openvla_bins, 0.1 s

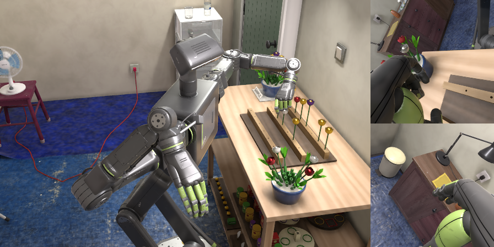R 15 196 1030, 1 85 53, 57 43 -70, 96, tips 15 -12 123, 21 106 124, 4 106 125, -13 107 122, -28 104 102. L 454 -52 1826, 10 92 39, 57 -37 73, 28, tips 16 -17 106, 16 -77 107, 6 -43 74, -10 -40 66, -21 -39 60. Base. Camera 1149, -2 -85 -53

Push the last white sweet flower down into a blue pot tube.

128 128 128 128 128 128 255 128 128 128 128 128 128 128 128 128 128 128 128 128 128 128 135 121 145 133 117 124 76 128 128 128 128 128 128 128 128 128 128 128 128 128 128 128 128 128 128
